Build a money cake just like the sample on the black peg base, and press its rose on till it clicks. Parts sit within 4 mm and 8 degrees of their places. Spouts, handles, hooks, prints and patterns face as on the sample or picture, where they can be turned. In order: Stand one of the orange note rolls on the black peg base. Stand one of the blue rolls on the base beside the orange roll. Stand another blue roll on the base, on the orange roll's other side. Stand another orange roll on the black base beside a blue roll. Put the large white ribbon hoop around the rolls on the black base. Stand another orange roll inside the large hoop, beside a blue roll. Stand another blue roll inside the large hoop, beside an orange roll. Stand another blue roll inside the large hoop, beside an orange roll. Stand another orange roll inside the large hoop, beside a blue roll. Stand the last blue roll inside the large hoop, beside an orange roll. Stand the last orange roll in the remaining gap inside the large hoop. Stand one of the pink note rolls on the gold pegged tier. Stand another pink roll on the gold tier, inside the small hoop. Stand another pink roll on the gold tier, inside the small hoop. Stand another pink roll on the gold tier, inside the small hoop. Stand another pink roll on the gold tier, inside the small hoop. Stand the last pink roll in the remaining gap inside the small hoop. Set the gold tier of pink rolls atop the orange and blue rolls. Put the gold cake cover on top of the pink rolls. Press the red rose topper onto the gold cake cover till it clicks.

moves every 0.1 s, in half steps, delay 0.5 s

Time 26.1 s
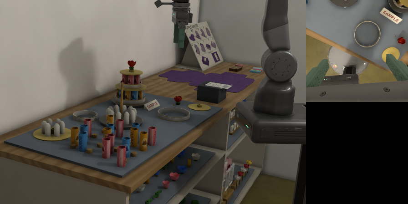C516 R524568683500600500489500599110e604469659

B532558500
B530555500
B528552500
B525547499
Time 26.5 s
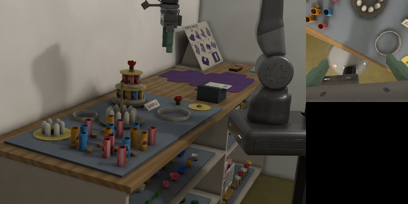C516 R514568658500600500489500599110e595469637

B522542500
B519536500
B516530500
B513523500
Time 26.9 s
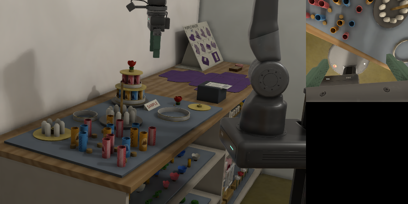C516 R502568629500600500490500599110e581469604

B509515500
B504508500
hold
hold
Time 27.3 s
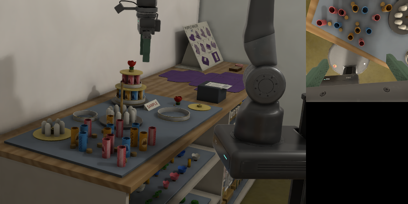C516 R496568613500600500490500599110e576469591

hold
hold
hold
R504524500500508500460
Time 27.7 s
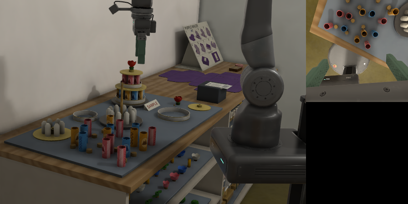C516 R493568607500600500490500599110e573469583

R507556498500518500460
R509588499500528500460
R511610500500534500500
R513622499500538500500
R513624499502540501460
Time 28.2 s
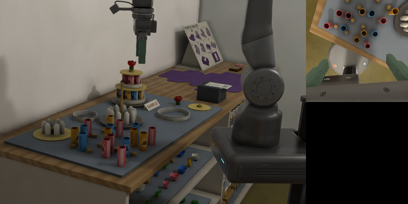C516 R494569608500600500490500600110e572469583

R515622499501538503463
R515618499499536502500
R513596500500530500500
R509568499500520500500
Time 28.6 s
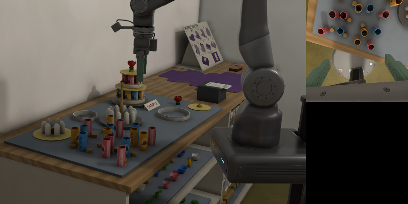C516 R495586608500600500509500600094e564470584

R505534498499510502500
hold
hold
hold
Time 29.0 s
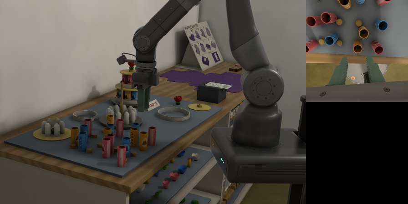C516 R498616608500600500540500592035e539479587

hold
hold
hold
R503498499
